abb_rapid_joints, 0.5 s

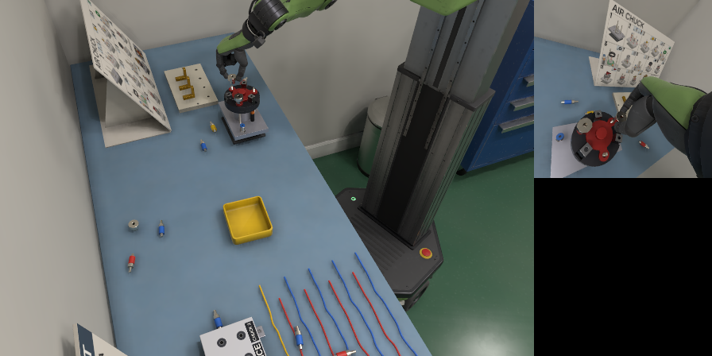R joints -9 35 123 -97 73, 389 -371 169, 2 2 -100, 48 -88 -1, 10, tips 15 30 124, 15 64 125, 6 45 63, -10 43 56. Torso joints 891. Base. Camera 1021 448 927, -45 -48 -76, -73 68 1
MoveAbsJ [-9.4,34.6,122.5,-97.0,72.7], vmax, fine, tool0;
g_MoveTo 9.8;
Set_thumb [14.9,29.6,124.1];
Set_index [15.2,64.3,125.5];
Set_middle [6.4,44.6,62.7];
Set_ring [-10.3,42.8,55.9];
Set_torso [890.8];
Set_base [0.0,0.0,0.0];

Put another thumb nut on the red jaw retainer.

MoveAbsJ [-10.6,34.8,121.8,-92.9,70.3], vmax, fine, tool0;
g_MoveTo 0.0;
Set_thumb [16.0,39.0,121.6];
Set_index [16.3,55.4,122.8];
Set_middle [6.4,44.7,62.8];
Set_ring [-10.3,42.0,56.4];
Set_base [-0.1,0.0,0.0];
